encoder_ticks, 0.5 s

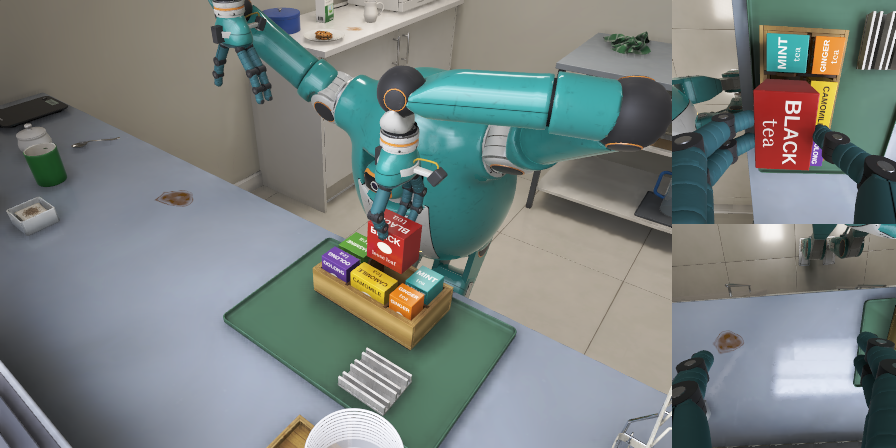R joints -3 126 72 105 -43 114 145, 308 -286 305, 0 0 -100, 0 100 0, 126, tips 0 -75 146, 12 74 147, -12 74 147. L joints 150 77 -96 122 -53 87 70, 362 161 183, -1 0 -100, 100 -2 -1, 49, tips 0 33 145, 12 -32 147, -12 -32 147. Torso joints 418. Base. Camera 951 548 688, -61 -54 -59, -65 76 -2
2013,3477,2871,3246,1557,3348,3694,126,0,-75,146,12,74,147,-12,74,147,3750,2921,951,3437,1443,3041,2848,49,0,33,145,12,-32,147,-12,-32,147,418,0,0,2048

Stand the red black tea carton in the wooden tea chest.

2011,3477,2870,3247,1556,3346,3694,126,0,-75,146,12,74,147,-12,74,147,3746,2918,928,3452,1433,3016,2843,34,0,23,143,12,-24,146,-12,-24,145,419,0,0,2048
